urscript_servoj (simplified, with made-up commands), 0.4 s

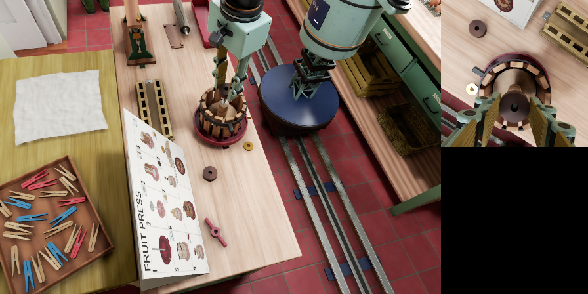R joints -34 42 102 0 36 9, 674 440 210, 0 0 -100, 43 -90 0, 44. Torso joints 143. Camera 889 944 816, -21 -45 -87, -96 25 11
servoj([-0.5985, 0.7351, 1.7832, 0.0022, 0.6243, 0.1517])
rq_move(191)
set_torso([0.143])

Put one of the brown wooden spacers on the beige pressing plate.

servoj([-0.5986, 0.7390, 1.7851, 0.0022, 0.6188, 0.1517])
rq_move(207)
